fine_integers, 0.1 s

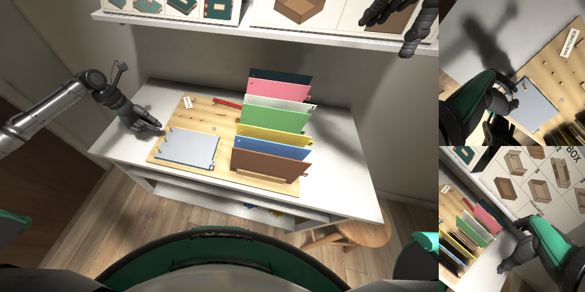R 413 -268 413, 0 0 -100, 100 0 0, 96, tips 15 -12 123, 21 106 124, 4 106 125, -13 107 122, -28 104 102. L 483 240 84, -18 -83 -53, -27 -48 83, 15, tips 15 -32 123, 24 -62 126, 6 -63 126, -10 -40 61, -21 -39 56. Base. Head 1 52. Camera 103 2 526, 55 1 -83, 2 -100 0
41262,-26778,41251,-22205,-22202,25,9600,1496,-1204,12306,2111,10565,12424,395,10633,12532,-1254,10668,12163,-2814,10436,10223,48259,23961,8352,20966,-3960,-297,1507,1506,-3215,12342,2395,-6175,12585,645,-6270,12568,-976,-4021,6145,-2139,-3946,5603,0,0,0,242,9153

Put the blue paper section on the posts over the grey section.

41277,-26769,41247,-22209,-22205,30,9600,1492,-1200,12307,2112,10562,12425,393,10631,12533,-1256,10666,12164,-2816,10434,10224,47852,23098,9686,20219,-5202,1068,1553,1506,-3115,12442,2390,-6229,12603,645,-6285,12499,-981,-4017,6493,-2139,-3946,5803,-9,-1,3,252,9137
